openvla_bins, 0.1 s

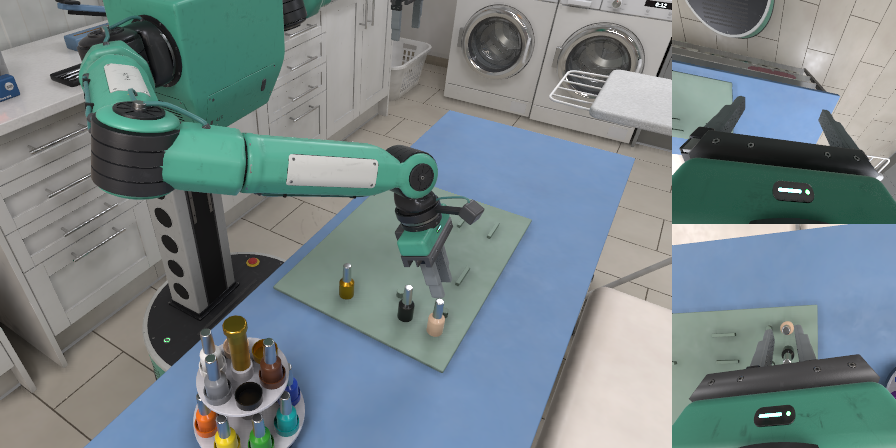R 173 97 850, 33 84 44, -45 55 -71, 30. L 179 -499 1317, 0 79 61, 52 -52 68, 110. Base. Camera 721, 1 -79 -61

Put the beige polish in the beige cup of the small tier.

128 133 131 128 128 128 70 128 128 128 128 128 128 255 128 128 128
